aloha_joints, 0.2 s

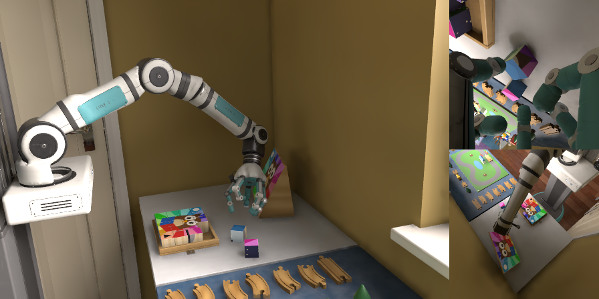R joints -11 60 71 -26 78 57, 622 2 82, -33 -51 -80, 84 -54 0, 51, tips 0 -47 147, 26 -8 108, 16 21 147, -16 21 147, -25 -8 108. Torso joints 632. Base. Camera 258 -1185 631, 24 93 -27, 96 -26 -6
[-0.196, 1.047, 1.244, -0.459, 1.358, 0.990, 0.32, 0.000, -0.047, 0.147, 0.026, -0.008, 0.108, 0.016, 0.021, 0.147, -0.016, 0.021, 0.147, -0.025, -0.008, 0.108, 0.632, 0.000, 0.000, 0.000]

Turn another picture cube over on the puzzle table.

[-0.190, 1.052, 1.261, -0.464, 1.335, 0.996, 0.32, 0.000, -0.047, 0.147, 0.026, -0.008, 0.108, 0.016, 0.021, 0.147, -0.016, 0.021, 0.147, -0.025, -0.008, 0.108, 0.632, 0.000, 0.000, 0.000]
